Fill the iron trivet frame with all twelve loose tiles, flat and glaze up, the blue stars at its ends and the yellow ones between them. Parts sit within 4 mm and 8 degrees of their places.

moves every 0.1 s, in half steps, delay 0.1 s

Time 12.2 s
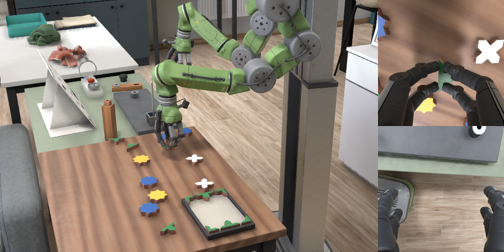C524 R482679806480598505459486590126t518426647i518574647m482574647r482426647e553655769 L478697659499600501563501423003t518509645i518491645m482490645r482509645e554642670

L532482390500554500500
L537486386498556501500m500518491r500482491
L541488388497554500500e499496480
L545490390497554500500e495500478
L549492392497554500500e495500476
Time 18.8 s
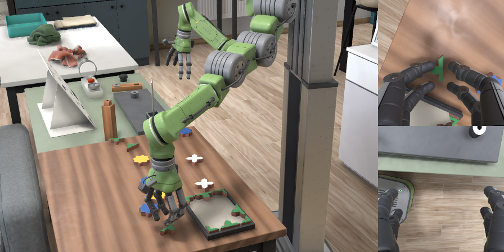C524 R482678805480598506459486590126t518426647i518574647m482574647r482426647e553655769 L479698552500600500423500564019t518518647i518483647m482482647r482518646e523616613

hold
hold
hold
L504512505500496500500e500512500
Re498500501 L505528506500494500500e501528502
L505536506
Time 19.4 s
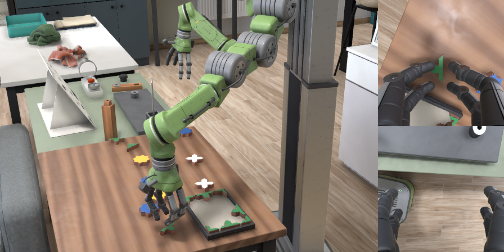C524 R482678805480598506459486590126t518426647i518574647m482574647r482426647e553655769 L479698552500600500422500563019t518518647i518483647m482482647r482518646e523617613

L501530502t500496500i500503500m500504500r500498501
L501522502t500494500i500505500m500506500r500496501
L501514502t500494500i500505500r500495500
Lt500495500i500505500m500505500r500494500
Lt500496498i500506498m500506498r500494498
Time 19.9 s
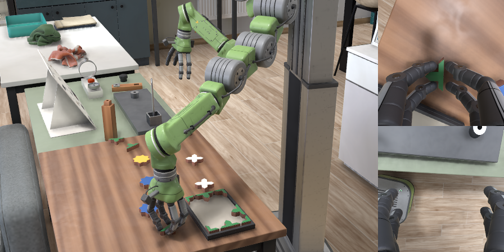C524 R482678805480598506459486590126t518426647i518574647m482574647r482426647e553655769 L479706553500600500421500562010t518513647i518486647m482487647r482515647e523621612

Lt500490496i500514494m500514494r500486494
Lt500499500i500502500m500501500r500498500
Li500501500m500501500r500499500
Lt500497498i500506498m500506498r500494498
L503496503t500493497i500510496m500510496r500490496
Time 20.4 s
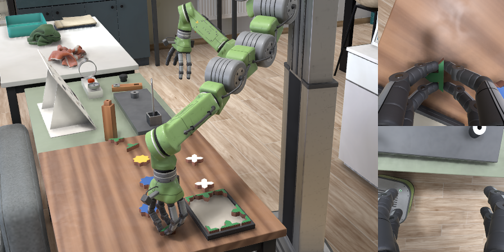C524 R482678805480598506459486590126t518426647i518574647m482574647r482426647e553655769 L479706553500600500421500562006t518511647i518489647m482490647r482511647e523621612

L503488503t500495498i500507497m500507497r500493497
L503476503500498500500
L507462502500492500500t500496498
L514456504500484500500i500505498m500506498r500495498
L522458504500472500500t500497498m500505498
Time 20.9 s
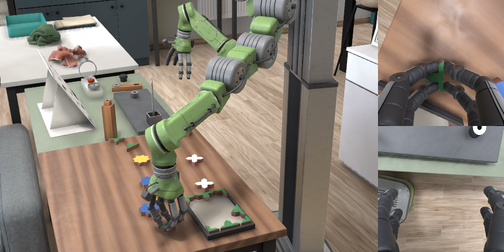C524 R482678805480598506459486590126t518426647i518574647m482574647r482426647e553655769 L480703553500600500420500560004t518510646i518490646m482490646r482511646e524621613

L532468507500462500500t500496499i500506498m500506498r500494498
L542476509500452500500t500495498i500508497m500508497r500492497
L548482509500446500500t500493497i500510496m500510495r500490496
L548488509502442499500i500509496m500509496r500491496
L546492510502442499500t500495498i500508497r500492497
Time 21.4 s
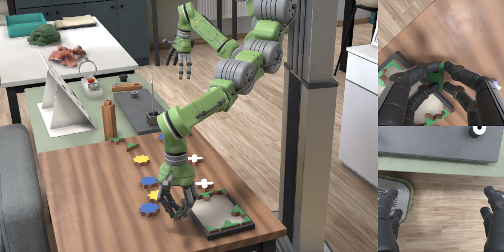C524 R482678805480598506459486590126t518426647i518574647m482574647r482426647e553655769 L488695554500600500404500528004t518510646i518490646m482491646r482510646e531625618

L547498512500442500500m500508497
L546502513500446500500
L540506513500454500500
L530510511502464499500
L522516507502474499500i500507497
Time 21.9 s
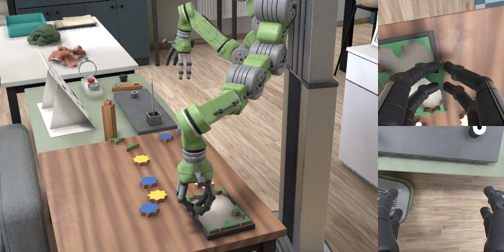C524 R482678805480598506459486590126t518426647i518574647m482574647r482426647e553655769 L499695556499600500402499480004t518510646i518490646m482491646r482510646e538631623

L514514504500484500500m500507497r500493497
L508510503500492500500
hold
hold
hold
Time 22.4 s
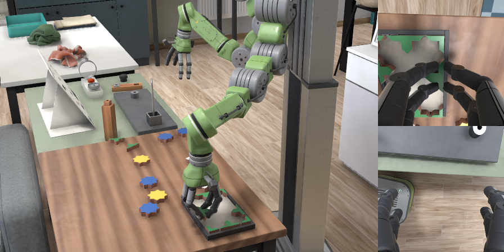C524 R482678805480598506459486590126t518426647i518574647m482574647r482426647e553655769 L503698557500600500406500466004t518510646i518490646m482491646r482511646e540633624

L500500503
L500506503
L501510502
L501512502
L501512502
L501512502t500496499i500505498m500506498r500494498
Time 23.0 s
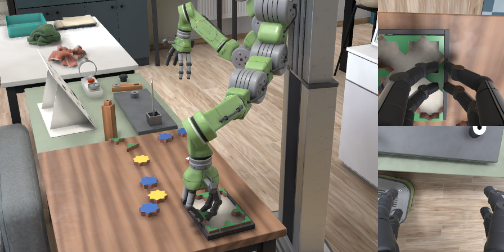C524 R482678805480598506459486590126t518426647i518574647m482574647r482426647e553655769 L502701557500600500406500466004t518510646i518490646m482491646r482511646e540634624

L501508502t500499499i500502499m500502499r500498499
L501504502t500501500i500499500m500499500r500501500
Lt500501500i500499500m500499500r500501500
Lt500502500i500498500m500498500r500502500
L501498502t500503500i500498500m500498500r500502500
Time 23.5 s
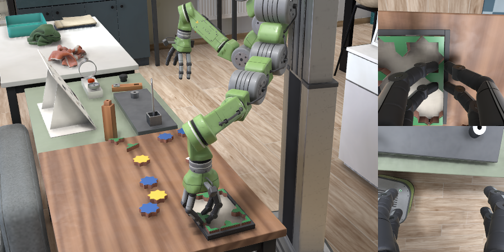C524 R482678805480598506459486590126t518426647i518574647m482574647r482426647e553655769 L502703557500600500406500466007t518511647i518488647m482489647r482512647e540635624

Lt500505500i500495500m500494500r500505500
hold
Lt500503500
Li500498500
hold
Le498488501
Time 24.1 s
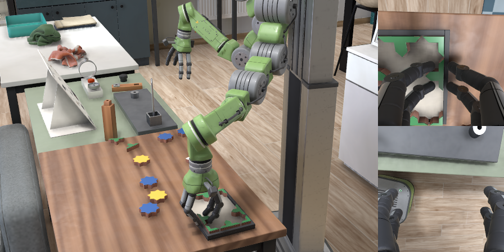C524 R482678805480598506459486590126t518426647i518574647m482574647r482426647e553655769 L502703557500600500406500466018t518517647i518483647m482483647r482517647e540635624

L501488502
L498476504
L489468512500504500500
L477464525500508500500
L460466540500514500500
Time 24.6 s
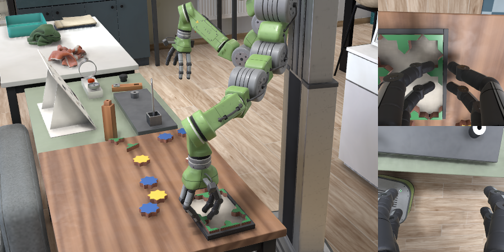C524 R482678805479598506459486590126t518426647i518574647m482574647r482426647e553655769 L501699558500600500405500467018t518517647i518483647m482483647r482517647e540632625

L445474555500520500500
L433480569500526500500
L426484580500528500500
L426486585500528500500
L428490588500526500500
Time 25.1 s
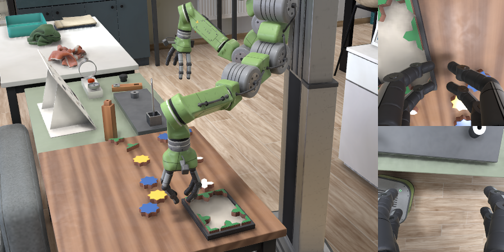C524 R482678805480598506459486590126t518426647i518574647m482574647r482426647e553655769 L487693572500600500401500485018t518517647i518483647m482483647r482517647e535632633

L431492588500526500500
L432492593501526502500
L436494595501526502500
L439496598501524502500
L443496599501524502500
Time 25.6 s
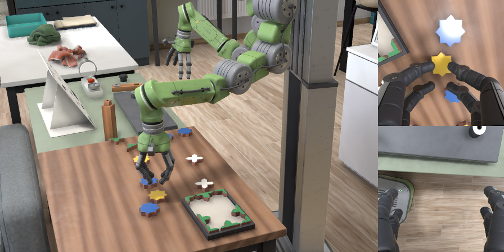C524 R482679805480598506459486590126t518426647i518574647m482574647r482426647e553655769 L468691596500600499400500509018t518517647i518483647m482483647r482517647e529632643

L449498600501524502500
L451498603500524500500
L455498604500524500500
L460498606501524502500
L464500608503524500500
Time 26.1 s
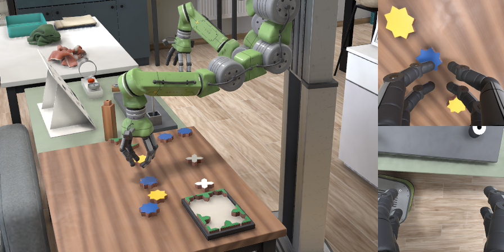C524 R482679806480598506459486590126t518426647i518574647m482574647r482426647e553655769 L455691622500600499405501530018t518517647i518483647m482483647r482517647e525633654

L468502610503524500500
L471504610501524502500
L476506610501526502500
L479506610500526500500
L485506608500526500500
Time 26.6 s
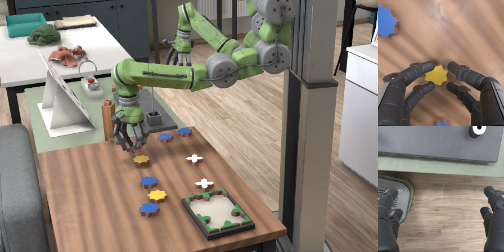C524 R482679806480598506459486590126t518426647i518574647m482574647r482426647e553655769 L446692650500600499414500551018t518517647i518483647m482483647r482517647e522634664

L488510603501526502500
L492514589501522502500
L496516572503518500500
L498516549503512500500
L501516528501508502500
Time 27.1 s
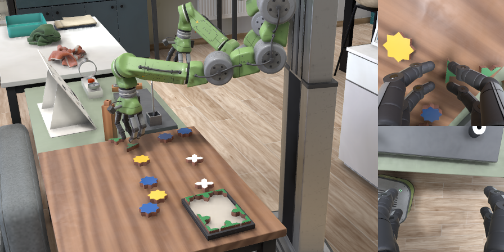C524 R482679806480598505459486590126t518426647i518574647m482574647r482426647e553655769 L443695675500600499426500567018t518517647i518483647m482483647r482517647e520635673

L502510511
hold
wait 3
L502500499
L502500496
hold
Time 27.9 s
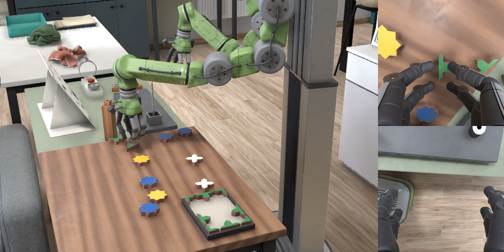C524 R482679806480598505459486590126t518426647i518574647m482574647r482426647e553655769 L443698679499600500429500570018t518517647i518483647m482483647r482517647e521636674

hold
hold
L501514502
L501530502502498499500
L500536500
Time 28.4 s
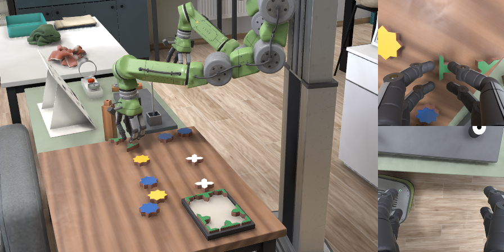C524 R482679806480598505459486590126t518426647i518574647m482574647r482426647e553655769 L443699678499600500429500570018t518517647i518483647m482483647r482517647e520637674

L500532500t500497500i500503500m500503500r500497500
L502524499t500495500i500505500m500505500r500495500
L502514499i500505500m500505500r500495500
L502504499t500495500i500505500m500505500r500495500
L503500500t500493497i500510496m500510496r500490496
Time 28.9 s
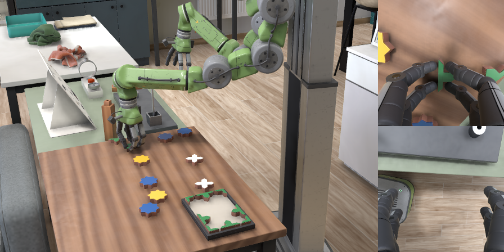C524 R482679806480598505459486590126t518426647i518574647m482574647r482426647e553655769 L443706679500600500428500569011t518513647i518486647m482487647r482513647e520639674

Lt500498500i500502500m500502500r500498500
Lt500496498i500507497m500507497r500493497
Lt500491496i500514494m500514494r500486494
Lt500488494i500518491m500519491r500482491
L502496499t500489495i500516492m500516492r500484492
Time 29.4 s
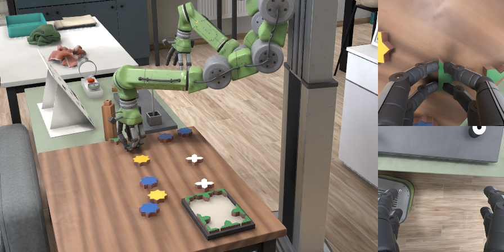C524 R482679806480598505459486590126t518426647i518574647m482574647r482426647e553655769 L443706679500600500428500569003t518510646i518490646m482490646r482510646e520639674

L502488499i500515493r500484493
L503476497
L507464486500496500500m500516492r500484492
L512458471499490498500
L522460449499484498500
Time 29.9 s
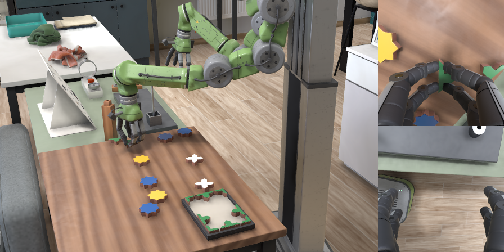C524 R482679806480598505459486590126t518426647i518574647m482574647r482426647e553655769 L443701677500600500427500568003t518509646i518491646m482491646r482510646e520638674

L531466426500478500500
L541474407500472500500e534494468
L546478397500468500500
L549482394499468498500
L552488395499470498500
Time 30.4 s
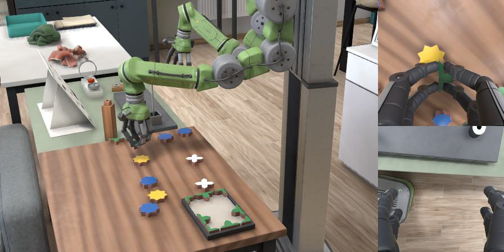C524 R482679806480598505459486590126t518426647i518574647m482574647r482426647e553654768 L452694656499600501413499549003t518509646i518491646m482491646r482509646e528637667

L556490396499470498500
L560492398499470498500
L564494400499472498500
L567494403499474498500
L569496406499474498500
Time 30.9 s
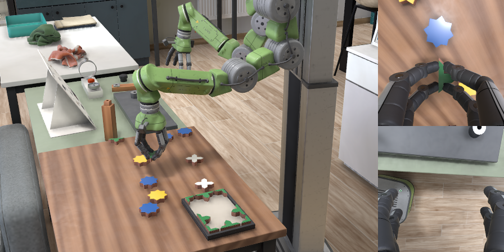C524 R482679806480598505459486590126t518426647i518574647m482574647r482426647e553654768 L467692629500600500403500526003t518509646i518491646m482491646r482509646e536637660

L575498409499474498500
L577500412499474498500
L580500415500474500500
L587502420499474498500
L589502423499474498500
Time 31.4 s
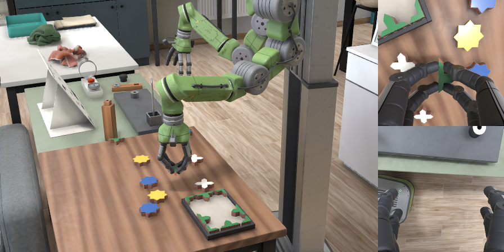C524 R482679806480598505459486590126t518426647i518574647m482574647r482426647e553654768 L486692606500600501400500502003t518509646i518491646m482491646r482509646e544638655

L593504427499474498500
L594504432497472500500
L598508439499472498500
L595512447499474498500
L584514457499476498500
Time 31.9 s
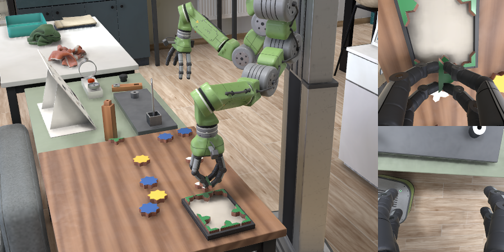C524 R482679806480598506459486590126t518426647i518574647m482574647r482426647e553654769 L510693588500600501402500478003t518509646i518491646m482491646r482509646e552639652

L569516467499480498500
L548518479499486498500
L529518488499492498500
L513510497
hold
